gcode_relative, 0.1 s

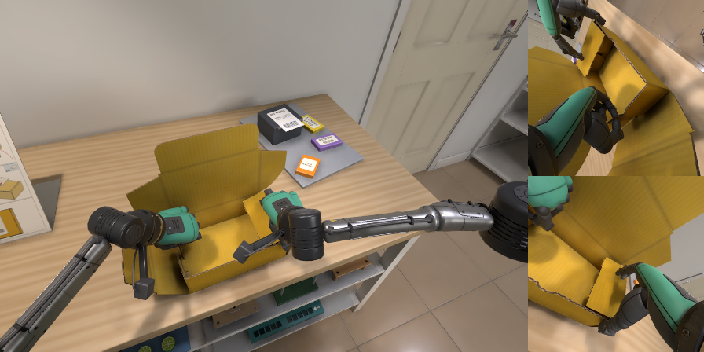R 504 -97 83, 17 -18 -97, 99 2 17, 96, tips 16 -9 122, 23 106 124, 6 106 125, -9 40 66, -21 39 59. L 553 121 47, 37 17 -91, -11 98 14, 0, tips 18 -36 105, 20 -50 107, 7 -45 62, -10 -42 56, -22 -42 51. Base. Camera 183 72 614, 64 -27 -72, -35 -94 3

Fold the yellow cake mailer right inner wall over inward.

T2 G91 G1 X-0.1 Y0.4 Z4.2
